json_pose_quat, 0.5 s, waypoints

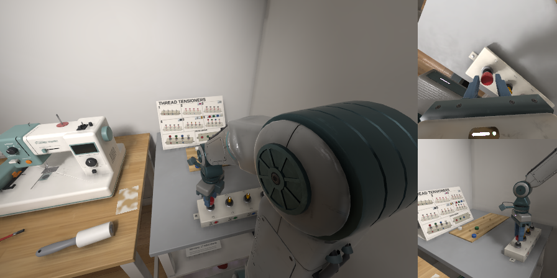R 363 31 99, 0 0 -100, 68 -73 0, 36. Base. Camera 9 128 633, 79 -20 -57, -25 -97 0
{"arm": {"position": [0.363, 0.031, 0.099], "rotation": [0.002, -0.931, -0.364, 0.000], "gripper": 0.036}, "base": [0.000, 0.000, 0.000]}

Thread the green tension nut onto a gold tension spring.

{"arm": {"position": [0.440, 0.010, 0.127], "rotation": [0.001, -0.809, -0.588, -0.001]}}
